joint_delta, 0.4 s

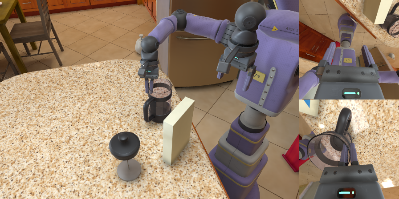R joints 118 80 -116 100 102 -68 -22, 369 -309 145, 28 24 -93, 63 -78 -1, 6. L joints 138 11 -103 76 133 -98 63, 328 -6 338, 0 0 -100, 0 -100 0, 68. Torso joints 416. Camera 829 208 736, -49 -55 -68, -73 69 -3

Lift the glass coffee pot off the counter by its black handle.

R498456483440585479287494 L499501500501500501500500
